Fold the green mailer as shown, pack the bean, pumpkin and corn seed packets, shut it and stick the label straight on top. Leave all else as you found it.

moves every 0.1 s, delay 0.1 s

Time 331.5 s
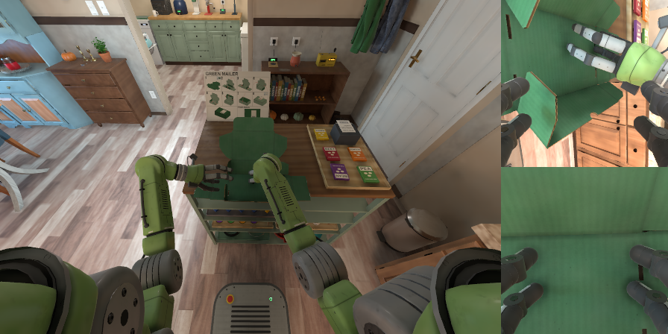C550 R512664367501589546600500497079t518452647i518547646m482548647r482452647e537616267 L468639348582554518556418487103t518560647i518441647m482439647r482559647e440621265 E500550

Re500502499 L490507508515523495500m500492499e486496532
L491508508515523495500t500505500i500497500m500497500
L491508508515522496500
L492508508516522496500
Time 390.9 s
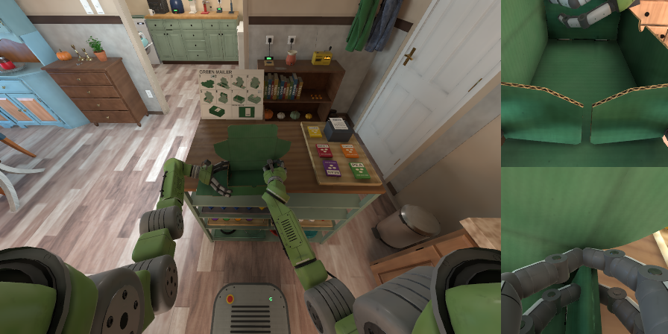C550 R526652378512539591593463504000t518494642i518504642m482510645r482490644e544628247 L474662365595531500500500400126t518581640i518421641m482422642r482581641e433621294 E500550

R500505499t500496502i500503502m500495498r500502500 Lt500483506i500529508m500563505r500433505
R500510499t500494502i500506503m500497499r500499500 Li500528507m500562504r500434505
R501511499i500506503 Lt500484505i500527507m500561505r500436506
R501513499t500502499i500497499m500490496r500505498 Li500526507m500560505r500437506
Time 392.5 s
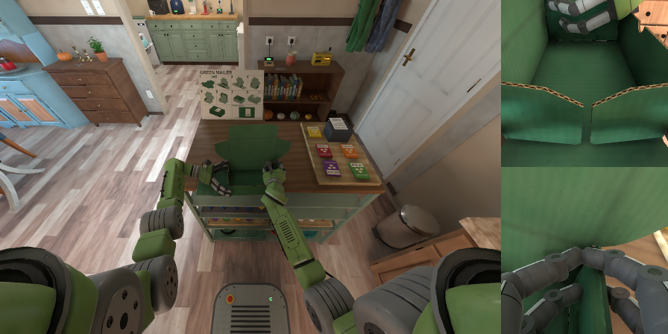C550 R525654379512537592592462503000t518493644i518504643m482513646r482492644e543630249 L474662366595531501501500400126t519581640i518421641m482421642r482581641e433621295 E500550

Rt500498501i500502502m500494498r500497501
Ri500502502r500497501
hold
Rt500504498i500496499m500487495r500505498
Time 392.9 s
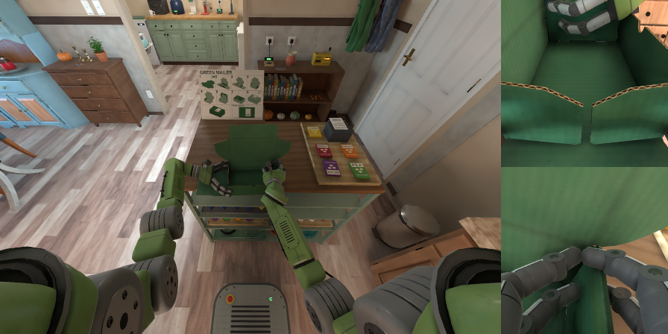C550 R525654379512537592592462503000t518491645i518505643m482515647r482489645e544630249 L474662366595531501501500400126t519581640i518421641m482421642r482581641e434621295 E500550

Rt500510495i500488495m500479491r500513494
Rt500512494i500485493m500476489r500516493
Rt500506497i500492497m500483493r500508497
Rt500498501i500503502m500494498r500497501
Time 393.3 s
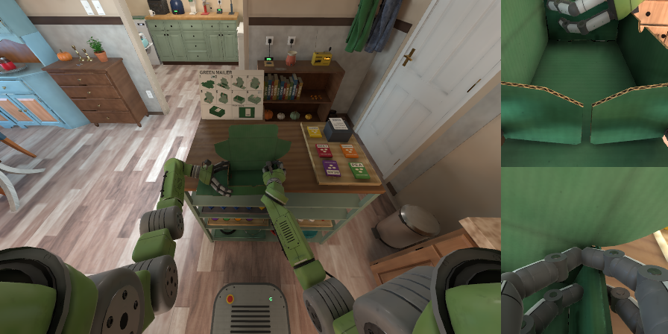C550 R525654379512537592592462503000t518493644i518504643m482513646r482492644e543630249 L474662366595531501501500400126t519581640i518421641m482421642r482581641e433621295 E500550

hold
hold
Rt500501499i500500501m500491497r500501500
Rt500507496i500492497m500483493r500509496
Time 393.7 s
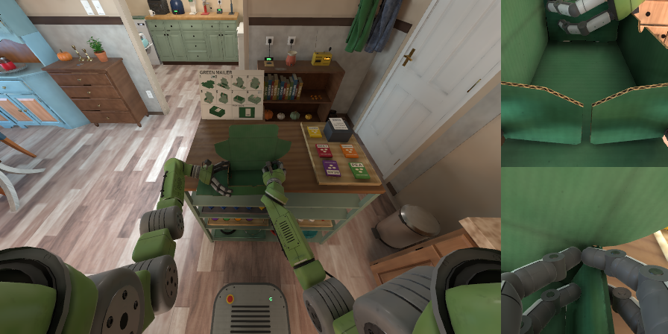C550 R525655379512537592592462503000t518491645i518505643m482515647r482489645e544630249 L474662366595531501501500400126t519581640i518421641m482421642r482581641e434621295 E500550

Rt500512494i500485493m500476489r500516493
Rt500509495i500487494m500478490r500513494
Rt500501500i500498501m500489497r500502500
Rt500498501i500503503m500494498r500496502
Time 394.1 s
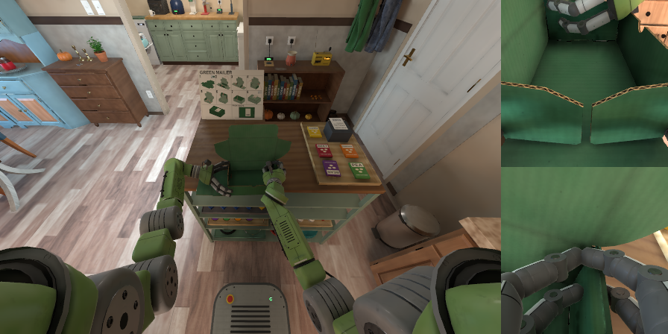C550 R525654379512537592592462503000t518493644i518504642m482513646r482492643e543630249 L474662366595531501501500400126t519581640i518421641m482421642r482581641e433621295 E500550

Rt500498501
hold
Rt500504498i500497499m500487495r500505498
Rt500510496i500489495m500479491r500514494
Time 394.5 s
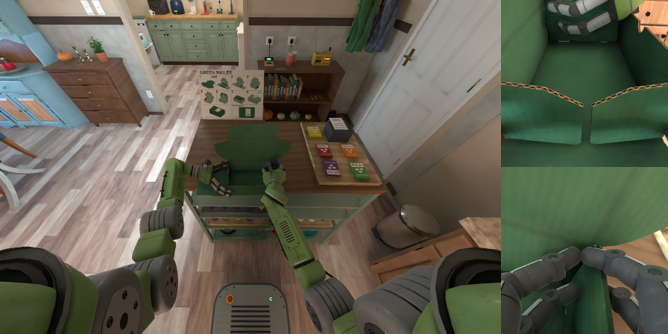C550 R525655379512537592592462503000t518490645i518505644m482515647r482488645e544630249 L474662366595531501501500400126t519581640i518421641m482421642r482581641e434621295 E500550

Rt500512494i500486493m500476489r500517492
Rt500505497i500493497m500483493r500508496
Rt500498501i500503503m500494498r500497501
Rt500497501i500504503
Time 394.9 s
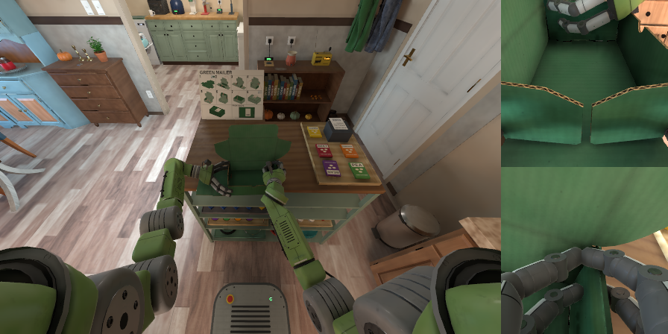C550 R525654379512537592592462503000t518492644i518504642m482514647r482492644e543630249 L474662366595531501501500400126t519581640i518421641m482421642r482581641e434621295 E500550

hold
Rt500501500i500501501m500491497r500501500
Rt500508497i500492497m500483493r500509496
Rt500513494i500485492m500475488r500516492
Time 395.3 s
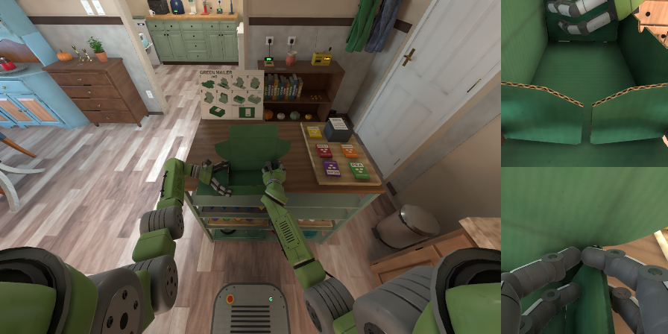C550 R525655379512537592592462503000t518490645i518505643m482515647r482489645e544630249 L474662366595531501501500400126t519581640i518421641m482421642r482581641e434621295 E500550

Rt500510495i500487494m500478490r500514494
Rt500502499i500498500m500489496r500502499
Rt500498501i500503503m500494499r500496502
Rm500494498
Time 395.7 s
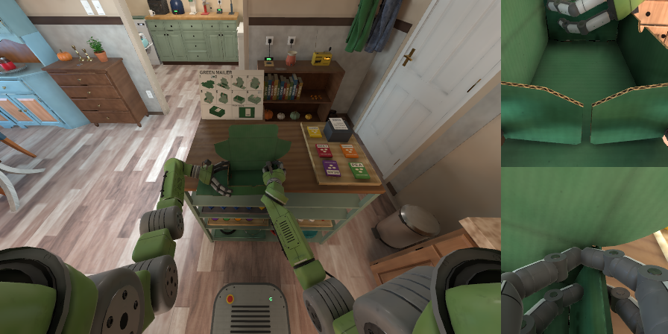C550 R525655379512537592592462503000t518492644i518504643m482514647r482491644e544630249 L474662366595531501501500400126t519581640i518421641m482421642r482581641e434621295 E500550

Rr500498501
Rt500504498i500497499m500487495r500505498
Rt500509495i500489495m500479491r500513494
Rt500512494i500486493m500476489r500516492
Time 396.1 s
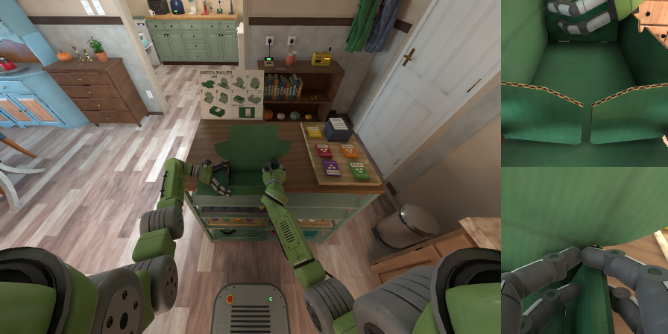C550 R525655379512537592592462503000t518491645i518505643m482515647r482489645e544630249 L474662366595531501501500400126t519581640i518421641m482421642r482581641e434621295 E500550

Rt500506497i500492497m500482492r500509496
Rt500499501i500503502m500493498r500497501
Rt500498501i500504503m500494498
hold
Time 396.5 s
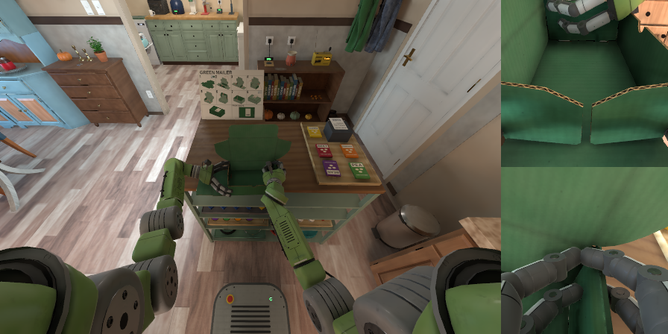C550 R525655379512537592592462503000t518491645i518504643m482514647r482490644e544630249 L474662366595531501501500400126t519581640i518421641m482421642r482581641e434621295 E500550

hold
Rt500506497i500494498m500484494r500508497
Rt500511494i500487493m500476489r500515493
Rt500511495i500486493m500476489r500516493
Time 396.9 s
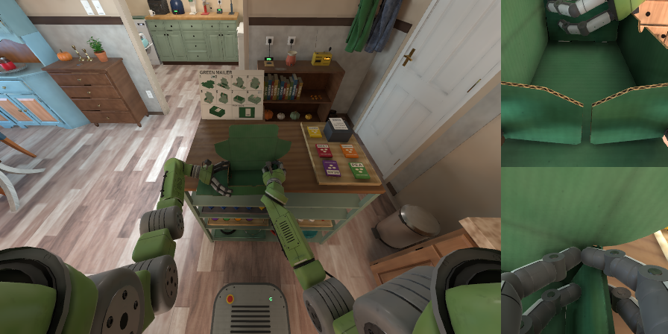C550 R525655379512537592592462503000t518492644i518504643m482514647r482490644e544630249 L474662366595531501501500400126t519581640i518421641m482421642r482581641e434621295 E500550

Rt500503499i500496500m500486495r500504499
Rt500498501i500504503m500494498r500496501
hold
Rt500499500
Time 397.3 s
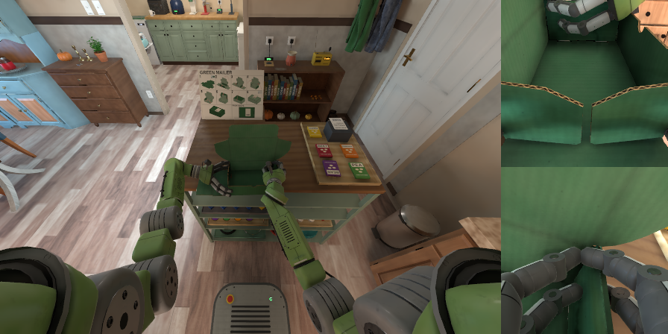C550 R525655379512537592592462503000t518491645i518504643m482515647r482490644e544630249 L474662366595531501501500400126t519581640i518421641m482421642r482581641e434621295 E500550

Rt500502499i500500501m500490496r500502499
Rt500507497i500492497m500482492r500510496
Rt500512494i500486493m500475488r500517493
Rm500476489
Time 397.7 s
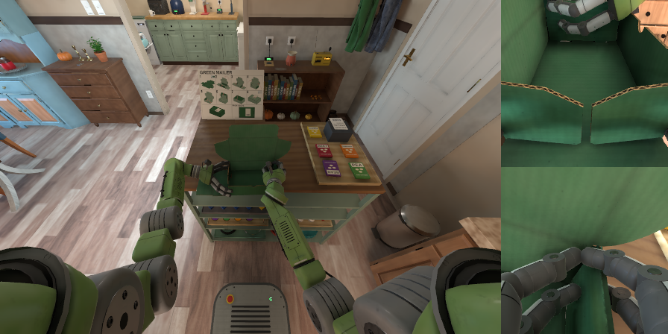C550 R525655379512537592592462503000t518492644i518504643m482514647r482490644e544630249 L474662366595531501501500400126t519581640i518421641m482421642r482581641e434621295 E500550

Rt500503499i500497500m500487495r500504499
Rt500497501i500505503m500494498r500496501
Rr500496501
hold
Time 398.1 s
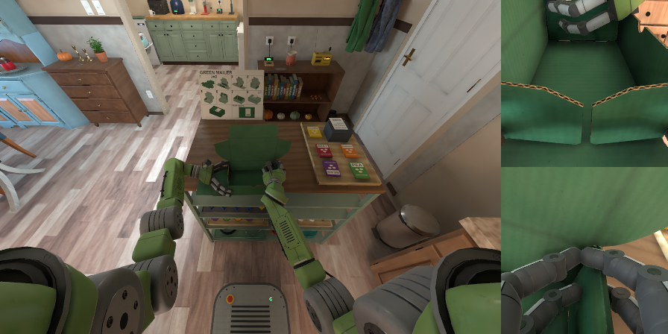C550 R525655379512537592592462503000t518490645i518504643m482515647r482490644e544630249 L474662366595531501501500400126t519581640i518421641m482421642r482581641e434621295 E500550

Rt500503499i500499500m500488496r500503499
Rt500509496i500491496m500480491r500512495
Rt500513494i500486493m500475488r500517492
Rt500508497i500491497m500481492r500510496
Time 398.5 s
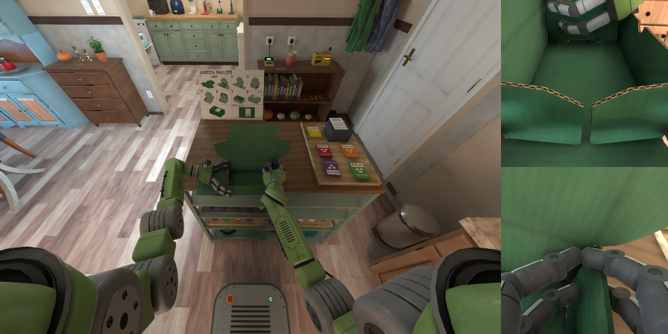C550 R525655379512537592592462503000t518492644i518504642m482514647r482491644e544630249 L474662366595531501501500400126t519581640i518421641m482421642r482581641e434621295 E500550

Rt500500501i500501503m500492498r500498501
Rt500498501i500504503m500494498r500496502
hold
hold
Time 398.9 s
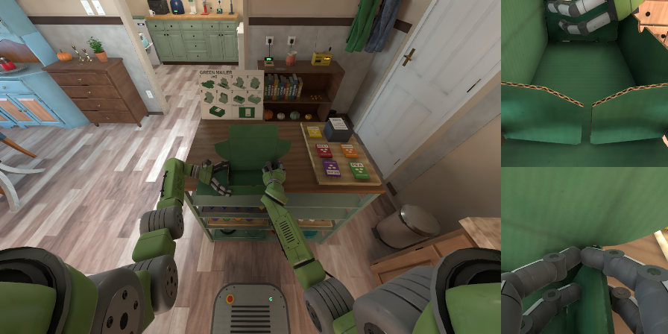C550 R525655379512537592592462503000t518490645i518504643m482515647r482489645e544630249 L474662366595531500501500400126t519581640i518421641m482421642r482581641e434621295 E500550

Rt500505498i500496499m500486495r500506498
Rt500511495i500488494m500478490r500514493
Rt500512494i500486493m500475488r500516492
Rt500505498i500494498m500484494r500507497
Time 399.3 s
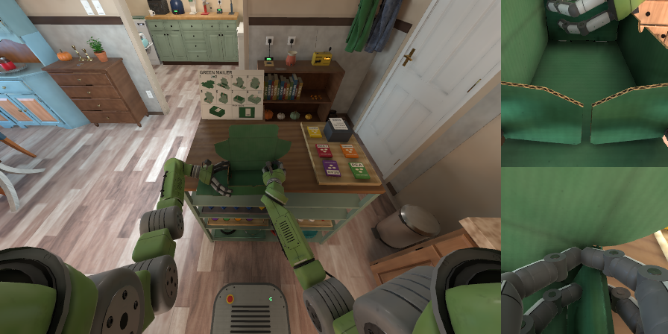C550 R525655379512537592592462503000t518492644i518504642m482514647r482491644e544630249 L474662366595531500501500400126t519581640i518421641m482421642r482581641e434621295 E500550

Rt500498501i500504503m500494498r500496502
hold
Rr500497501
Rt500502499i500500501m500490496r500502499
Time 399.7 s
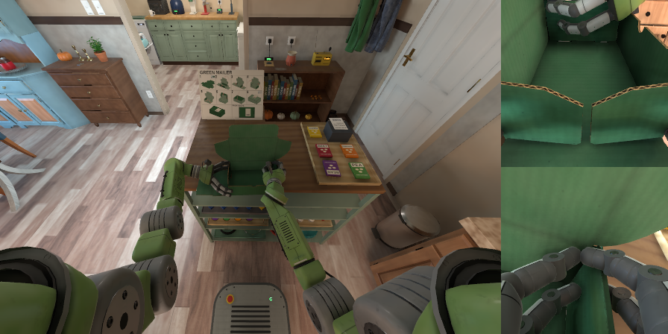C550 R525655379512537592592462503000t518490645i518505643m482515647r482488645e544630249 L474662366595531500501500400126t519581640i518421641m482421642r482581641e434621295 E500550

Rt500507496i500493497m500482492r500511495
Rt500512493i500486493m500475488r500517492
Rt500509495i500490495m500479490r500513494
Rt500501500i500500502m500490497r500501500
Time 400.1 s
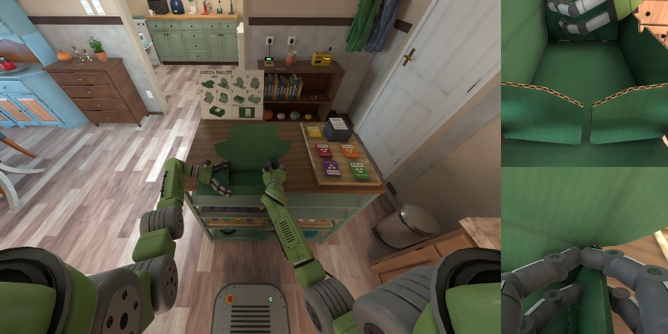C550 R525655379512537592592462503000t518492644i518503642m482514646r482492644e543630249 L474662366595531501501500400126t519581640i518421641m482421642r482581641e434621295 E500550

Rt500498501i500505503m500494498r500496501
Rt500498501
hold
Rt500504498i500497499m500485494r500506498
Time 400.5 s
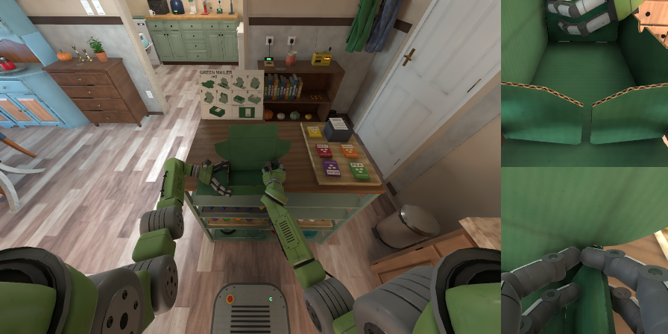C550 R525655379512537592592462503000t518490645i518505643m482515647r482488645e544630249 L474662366595531500501500400126t519581640i518421641m482421642r482581641e434621295 E500550

Rt500511495i500489495m500478490r500514494
Rt500512495i500486494m500475489r500516493
Rt500505498i500495499m500484494r500507497
Rt500498501i500504503m500494498r500496501
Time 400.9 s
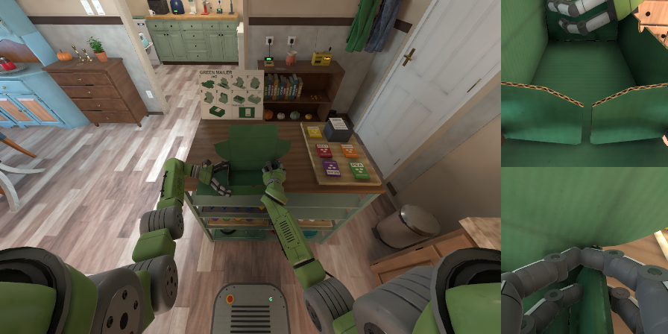C550 R525655379512537592592462503000t518492644i518503642m482513647r482492643e543630249 L474662366595531501501500400126t519581640i518421641m482421642r482581641e433621295 E500550

hold
hold
Rt500502499i500501501m500490496r500502500
R504513498t500505498i500497499m500486495r500506498
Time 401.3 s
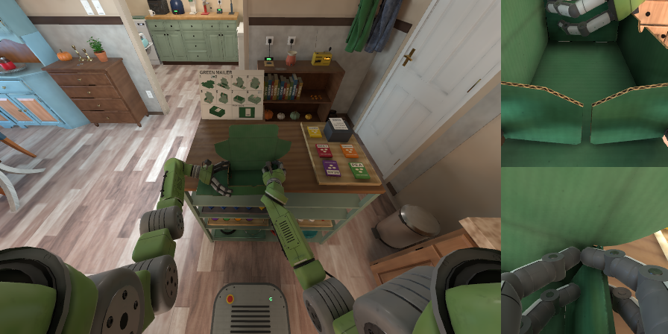C550 R525655379512537592592462503000t518490645i518505643m482515647r482488644e544630249 L474662366595531500501500400126t519581640i518421641m482421642r482581641e434621295 E500550

R504508498t500502499i500501501m500489496r500504499
R504501498498501502500t500495501i500508503m500495498r500500501
R505495498498501506500t500491501i500514504m500499499r500497502e501501498 Le499498501
R505491499499501509500i500515505r500497502
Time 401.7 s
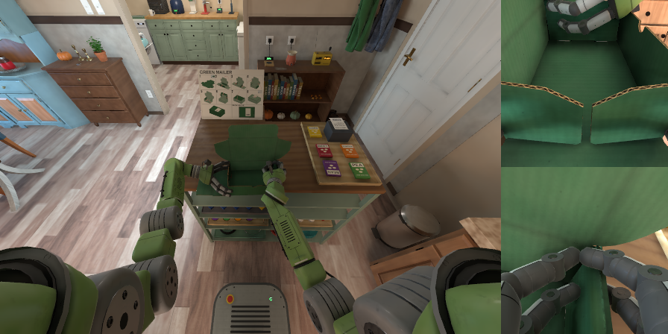C550 R525654378512539591593463503000t518488645i518504643m482515647r482488645e544629248 L474662366595531500500500400126t519581640i518421641m482422642r482581641e434621294 E500550

R504491499499500508500t500496501i500516505m500499499r500497501
Ri500511504
Rt500501500i500502500
Rt500501500i500497499r500501500
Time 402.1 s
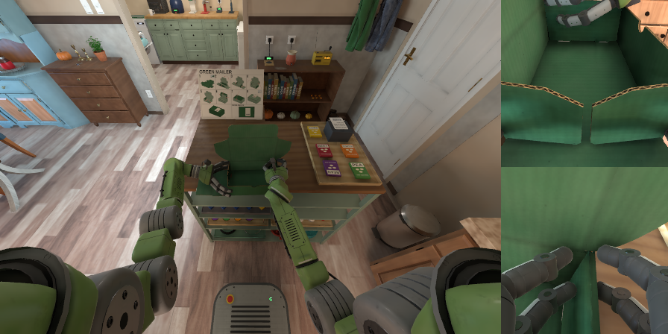C550 R526652378509541591596471504021t518483646i518520648m482514646r482484647e544629247 L474662366595531500500500400126t519581640i518421641m482421642r482581641e433620294 E500550

hold
R501500499t500501501
Rt500503501i500495500m500496501r500506500
Rt500504500i500495500r500501499
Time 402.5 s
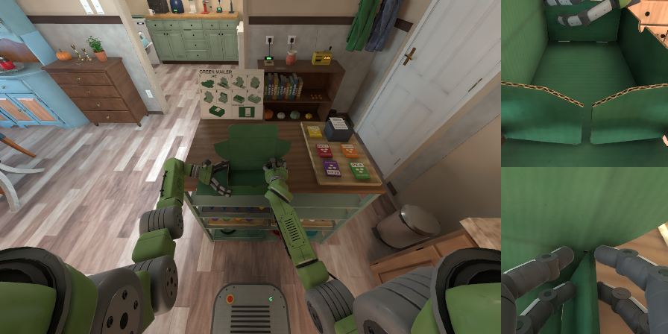C550 R526652378509541591596471504016t518484647i518517647m482514646r482485647e544629247 L474662366595531500500500400126t519581640i518421641m482421642r482581641e433620294 E500550

Rt500506500i500495500m500496500r500501499
Rt500506500i500494500m500500499
Rt500505500i500494500
Rt500505500i500494500
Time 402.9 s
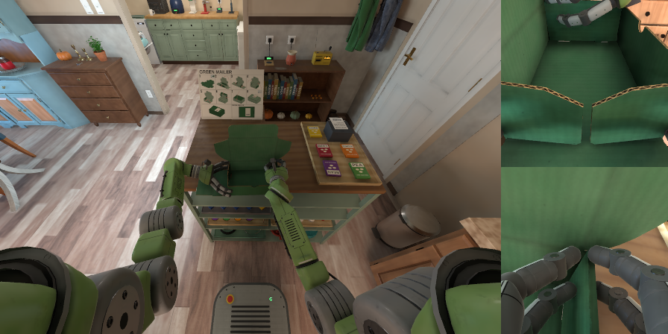C550 R526652378509541591596471504003t518491647i518510647m482512647r482485647e544629247 L474662366595531500500500400126t519581640i518421641m482421642r482581641e433620294 E500550

Rt500501499i500498499m500498499r500502499
Rt500509495i500487493m500485494r500515494
Rt500520488i500472481m500469483r500531483
Rt500523486i500467477m500465478r500535479
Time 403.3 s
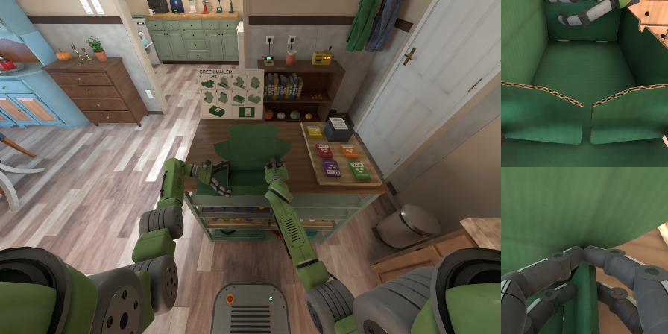C550 R526652378509541591596471503000t518494645i518506646m482511646r482488646e544629247 L474662365595531500500500400126t518581640i518421641m482422642r482581641e433620294 E500550

Rt500516491i500476486m500475486r500524487
Rt500508496i500487493m500484493r500514494
Rt500501499i500497498m500494498r500504498
Rt500498500i500501500m500497500r500501500
Rm500497499
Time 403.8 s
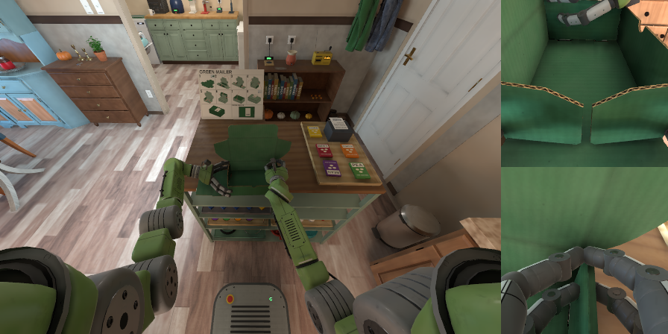C550 R526652378509541591596471503000t518494645i518506645m482510646r482489645e544629247 L474662365595531500500500400126t518581640i518421641m482421642r482581641e433620294 E500550

hold
Rt500506497i500491496m500488495r500512496
Rt500519489i500474483m500470482r500530483
Rt500529479i500461467m500456466r500543468
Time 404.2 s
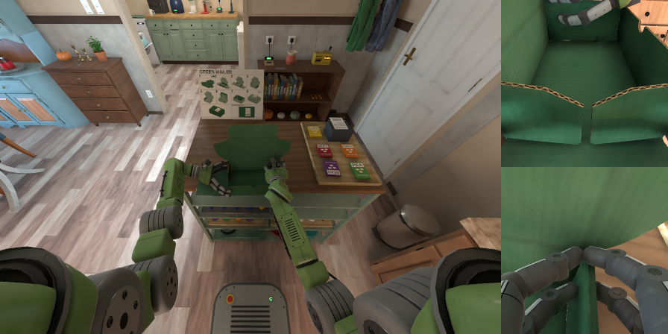C550 R526652378509541591596471504000t518493645i518506645m482511646r482488646e544629247 L474662366595531500500500400126t518581640i518421641m482421642r482581641e433620294 E500550

R501500498t500523484i500467475m500462473r500536475
Rt500516490i500476484m500470482r500528484
Rt500509494i500485491m500478489r500520490
Rt500502498i500494497m500487495r500511496
Rt500496501i500505502m500497499r500501500
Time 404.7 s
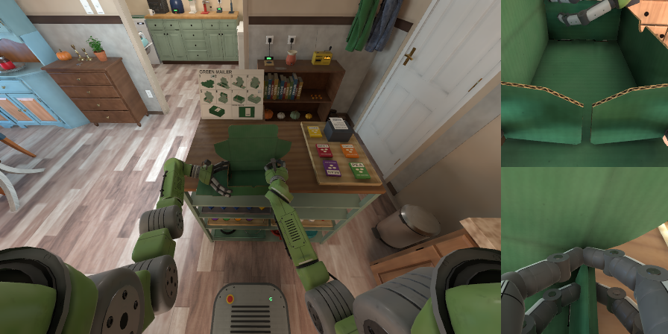C550 R527652377509541591596471503000t518494644i518504643m482509646r482490645e544629247 L474662365595531500500500400126t518581640i518421641m482422642r482581641e433620294 E500550

Rt500496501
hold
Rt500506497i500491495m500486493r500513494
Rt500521489i500472482m500468481r500530482
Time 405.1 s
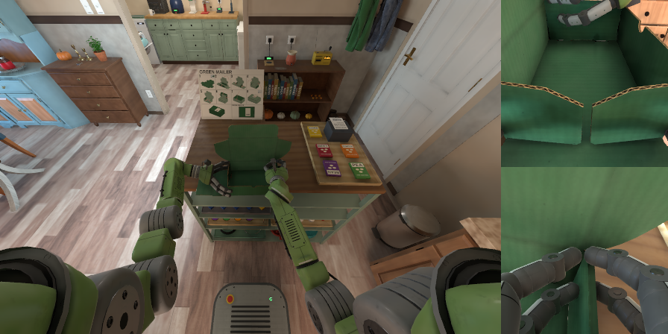C550 R527652377509541591596471504002t518490644i518508645m482511646r482488646e544629247 L474662366595531500500500400126t518581640i518421641m482421642r482581641e433620294 E500550

Rt500531480i500460467m500456465r500543467
Rt500525483i500467474m500460470r500539472
Rt500518489i500474483m500467479r500531481
Rt500511493i500482490m500475486r500523488
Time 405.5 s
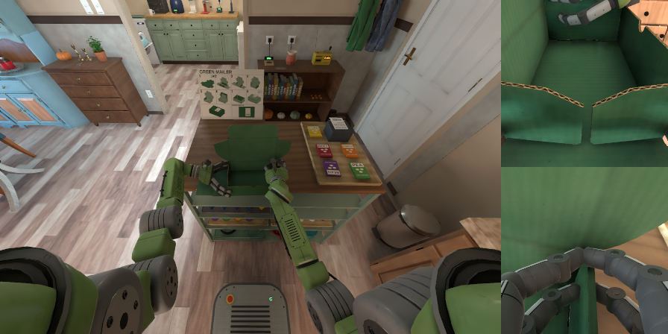C550 R527652377509541591596471503000t518494643i518505643m482509645r482490645e544629247 L474662365595531500500500400126t518581640i518421641m482422642r482581641e433620294 E500550

Rt500504498i500491496m500484493r500514494
Rt500497501i500501501m500494498r500505499
Rt500495502i500506503m500497499r500501500
Rt500496501
Rt500500499i500501500m500494497r500504498
Rt500515492i500479487m500475486r500524487
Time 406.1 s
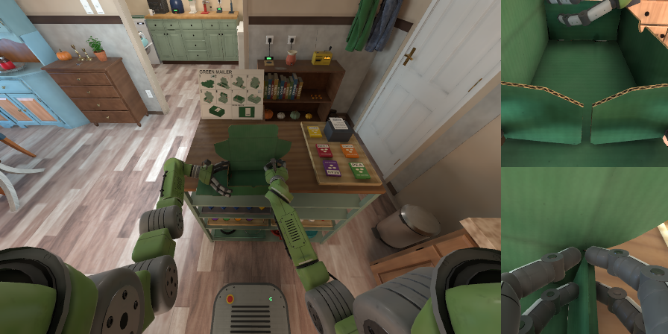C550 R527652377509541591596471504004t518489645i518509645m482511646r482488646e544629247 L474662366595531500500500400126t518581640i518421641m482421642r482581641e433620294 E500550

Rt500528483i500463472m500460471r500539473
Rt500528481i500462469m500456465r500543467
Rt500521486i500470478m500463474r500536476
Rt500514491i500478486m500470482r500528484
Rt500507496i500486493m500479489r500519491
Rt500500499i500496498m500488494r500510496
R500501499t500494502i500506503m500497499r500501500
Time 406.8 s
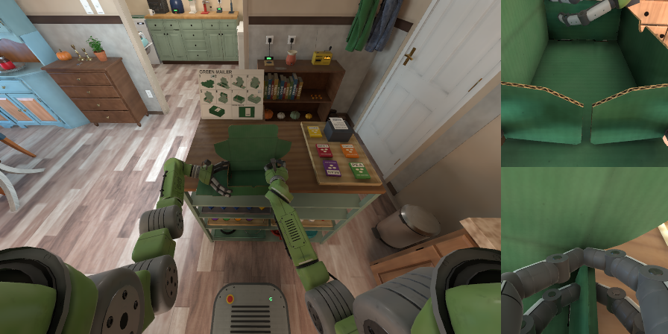C550 R527652377509541591596471503000t518494642i518505642m482509645r482490645e544629247 L474662365595531500500500400126t518581640i518421641m482422642r482581641e433620294 E500550

R500505499m500497499
R501509499
R501511499t500508497i500490495m500484493r500514494
R501514499t500522489i500471482m500466480r500531482
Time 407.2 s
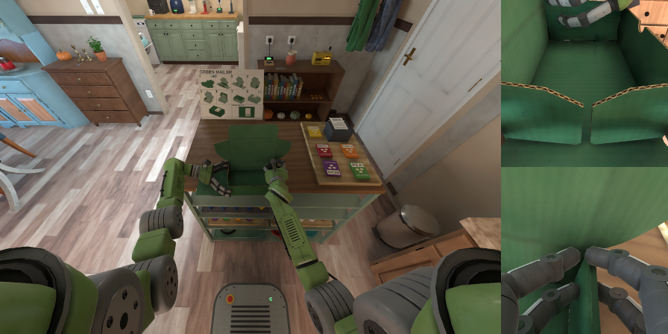C550 R526653378509540591596471503004t518489644i518509644m482512646r482489645e544629247 L474662366595531500500500400126t518581640i518421641m482421642r482581641e433620294 E500550

R501517499t500531480i500459467m500454465r500542468
R502517498t500523485i500467475m500458470r500537474
R502517498t500516489i500474483m500465478r500529482
Rt500509494i500483490m500473486r500521489
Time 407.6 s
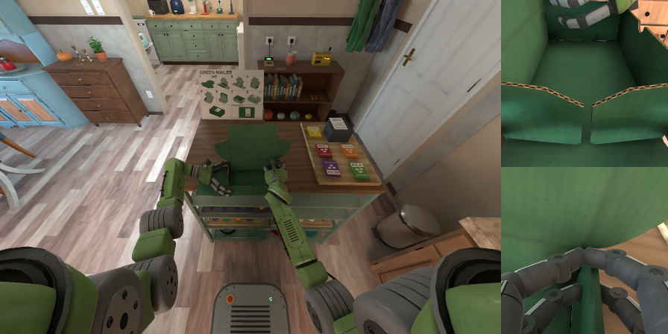C550 R526653379509538592596471503000t518496642i518505642m482511646r482492644e544630248 L474662366595531500500500400126t518581640i518421641m482421642r482581641e433620295 E500550

Rt500502498i500492496m500482492r500512495
Rt500496501i500502501m500491497r500502499
Rt500494502i500506503m500495499r500498501
Rt500495502r500499501
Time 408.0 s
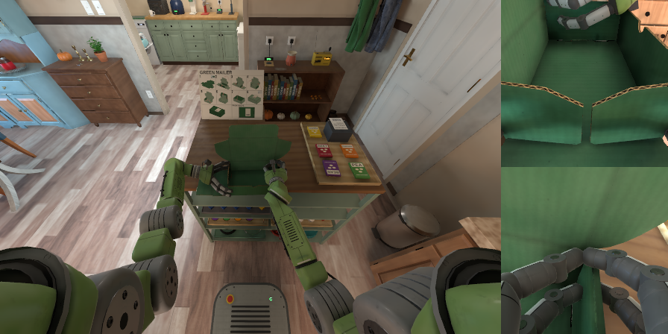C550 R526653379509538592596471503000t518492643i518506642m482513646r482492644e544630248 L474662366595531500500500400126t519581640i518421641m482421642r482581641e433620295 E500550

Rt500499500i500501501m500490496r500504499
Rt500516492i500482490m500470484r500523488
Rt500528483i500466476m500456469r500538474
Rt500528481i500464471m500453464r500540469
